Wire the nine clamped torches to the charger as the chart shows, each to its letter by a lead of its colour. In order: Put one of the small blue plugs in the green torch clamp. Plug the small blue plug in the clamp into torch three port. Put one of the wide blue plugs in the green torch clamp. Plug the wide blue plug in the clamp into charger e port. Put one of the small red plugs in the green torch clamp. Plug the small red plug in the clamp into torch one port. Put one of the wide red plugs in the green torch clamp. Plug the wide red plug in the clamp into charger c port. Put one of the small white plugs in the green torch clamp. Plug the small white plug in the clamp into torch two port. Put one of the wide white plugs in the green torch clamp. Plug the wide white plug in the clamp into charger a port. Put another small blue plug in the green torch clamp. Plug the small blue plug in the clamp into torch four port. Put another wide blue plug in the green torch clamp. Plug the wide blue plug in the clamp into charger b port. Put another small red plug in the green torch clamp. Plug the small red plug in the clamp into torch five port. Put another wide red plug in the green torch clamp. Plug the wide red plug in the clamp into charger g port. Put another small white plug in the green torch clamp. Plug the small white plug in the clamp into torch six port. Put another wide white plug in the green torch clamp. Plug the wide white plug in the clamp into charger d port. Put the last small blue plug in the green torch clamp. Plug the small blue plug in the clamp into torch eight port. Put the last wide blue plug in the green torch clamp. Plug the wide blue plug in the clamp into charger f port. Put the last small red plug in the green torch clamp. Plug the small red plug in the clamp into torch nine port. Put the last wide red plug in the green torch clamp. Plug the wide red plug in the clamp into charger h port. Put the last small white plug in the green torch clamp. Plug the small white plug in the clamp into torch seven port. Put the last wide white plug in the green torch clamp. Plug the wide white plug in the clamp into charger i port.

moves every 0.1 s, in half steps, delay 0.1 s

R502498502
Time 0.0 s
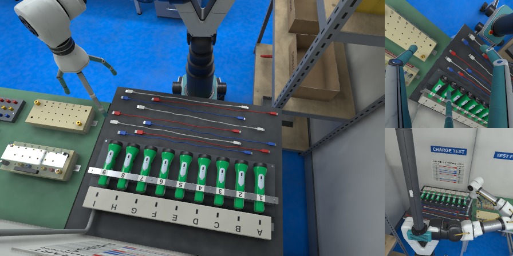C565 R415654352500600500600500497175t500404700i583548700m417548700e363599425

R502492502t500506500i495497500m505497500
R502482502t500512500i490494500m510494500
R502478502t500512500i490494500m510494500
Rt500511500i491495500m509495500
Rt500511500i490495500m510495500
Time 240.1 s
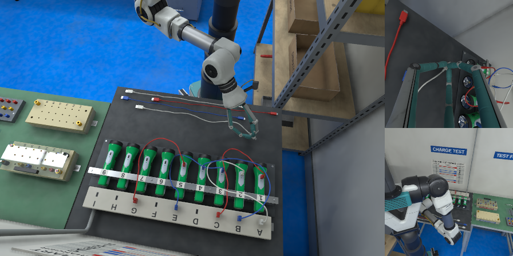C565 R551685327547570446458465417003t500489699i501500697m490507699e461636437

R472498472498552502500t500505498i498498499m506493497e615498558
R472502470500552502500t500506498e616494547
R472504470500554502500t500505498i499499499m505494498e617492535
R472506468500554500500t500504499i502500501m503495499e598494517
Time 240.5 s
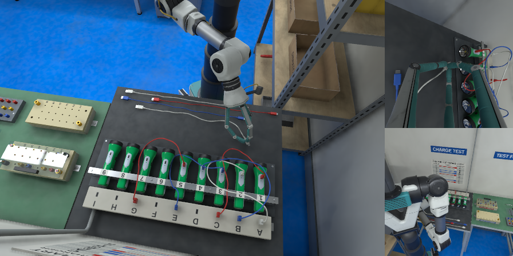C565 R546685321531570435436464432003t500488699i501500697m490506699e479636446

R472508468500554500500e570500495
R472506468498552500500m504495498e542506475
R471506466498552502500t500503499i501500500m504496498e527512458
R471506466498552502500e516514445
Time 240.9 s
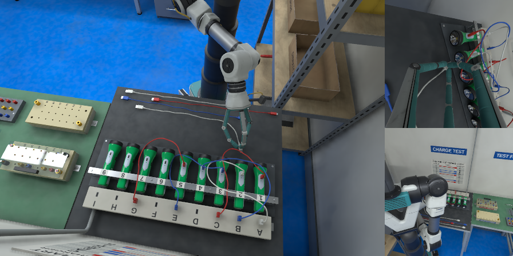C565 R540686316511570430420465452005t500488699i502500698m489506699e492636447

R473506464498552500500e511516435
R480504473498540500500i498500499m505497498e506512445
hold
R494498496
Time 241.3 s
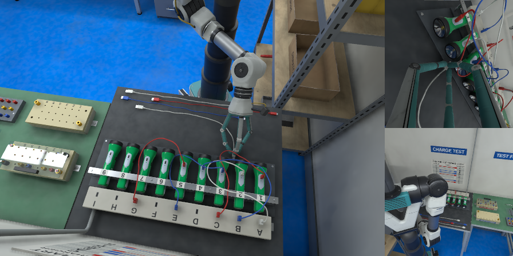C565 R534688310492570429410464476005t500488699i502500698m490507699e494638439

R498496500
hold
Ri498499499
hold
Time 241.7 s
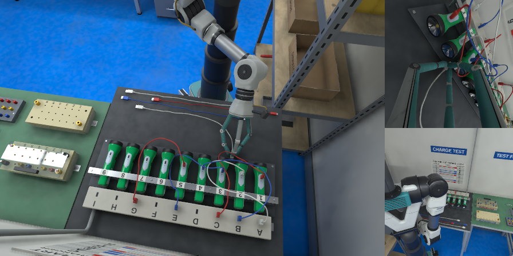C565 R533688309488569429409464480004t500488699i502501698m490507699e494638437

R500506494496504500500
R501514486494508500500
R501518484492508501500
R501518486
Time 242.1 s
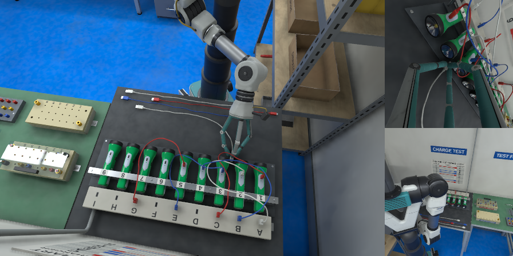C565 R533689308487568428409463482004t500488699i501500697m490507699e495638436

R499512492t500502499i501501500m503497499
Rt500498500i508505501m499499500
Rt500495501i512507502m496501501
Ri511507502m495501500
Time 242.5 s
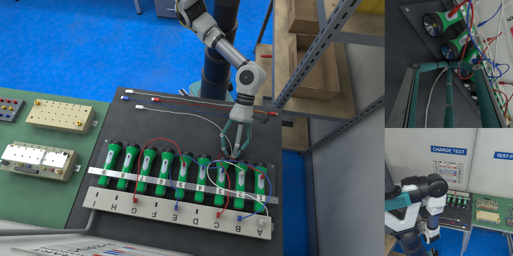C565 R533691306485567427408463485011t500488698i508505698m489508699e495639435

Rt500494501i506504501m496501500
Rt500494502
R502494502t500494502m497500501
R502488504t500492502i502501500m496501501
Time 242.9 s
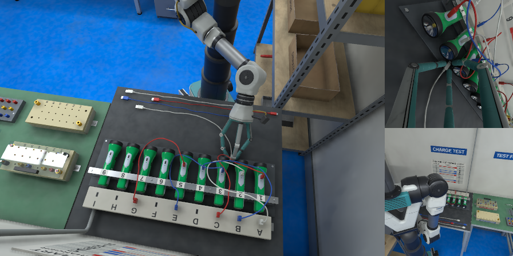C565 R532690306485567427408463485019t500485699i514508699m486509699e495639435

R503490514492498503500m496501501
R504496524482496505500t500495501m499500500
R502504532474494506500t500500499m501500500
R505506536470492506500t500503499
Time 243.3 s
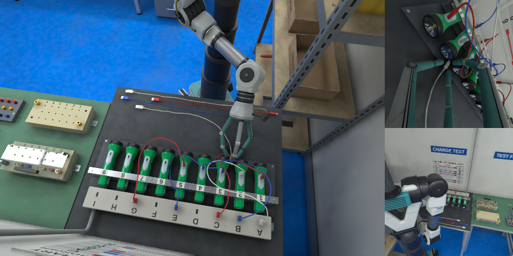C565 R533689308485563424409461485027t500478701i516509699m483509700e494638436

R506506528t500503499
R505504520486496501500
Rt500501500
hold
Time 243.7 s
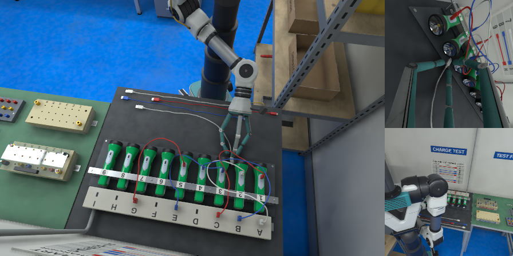C565 R533690311486554417410458488024t500481699i516509699m484509700e489638440

hold
hold
R498504500500488500500t500502500i498499500m502499500
R494510498500478500500t500503499i496498499m505497499
R492516499t500507498i491495497m510494497
